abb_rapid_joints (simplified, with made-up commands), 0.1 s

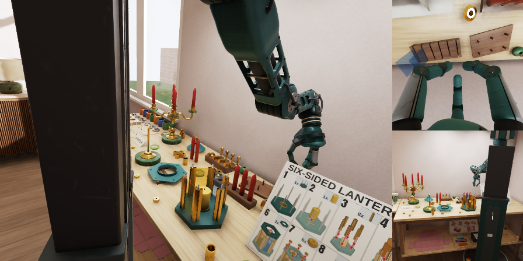R joints -31 44 49 -31 -112 -57, 535 219 208, 7 6 -100, 13 99 7, 24, tips 0 -20 153, 18 10 152, -18 10 152. Torso joints 832. Base. Camera -39 -346 544, 24 91 -33, 97 -23 9
MoveAbsJ [-31.5,43.8,49.3,-31.5,-112.0,-56.5], v10, fine, tool0;
g_MoveTo 24.3;
Set_thumb [0.0,-20.4,152.6];
Set_index [17.6,10.2,152.4];
Set_middle [-17.8,10.3,152.2];
Set_torso [832.1];
Set_base [0.0,0.0,0.0];

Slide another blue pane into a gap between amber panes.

MoveAbsJ [-29.9,42.2,51.7,-38.0,-106.3,-75.7], v300, fine, tool0;
Set_thumb [0.0,-20.9,152.8];
Set_index [17.4,10.2,152.4];
Set_middle [-18.4,10.8,152.2];
Set_base [-0.2,0.0,0.0];
